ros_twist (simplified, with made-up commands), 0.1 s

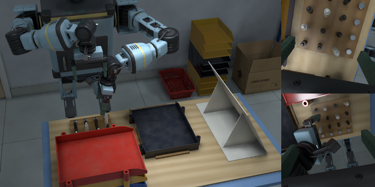R 498 -2 388, 0 0 -100, 0 -100 0, 110. L 448 36 187, 1 -27 -96, -100 0 -1, 110. Base. Camera 1757 -94 1240, -77 19 -60, 24 97 0

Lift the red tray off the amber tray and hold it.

right_twist: {linear: {x: 0.000, y: 0.000, z: 0.000}, angular: {x: 0.00, y: 0.00, z: 0.00}}
right_gripper: {position: 0.110}
left_twist: {linear: {x: 0.000, y: 0.000, z: 0.000}, angular: {x: 0.00, y: 0.00, z: 0.00}}
left_gripper: {position: 0.110}
cmd_vel: {linear: {x: 0.000, y: 0.000}, angular: {z: 0.00}}
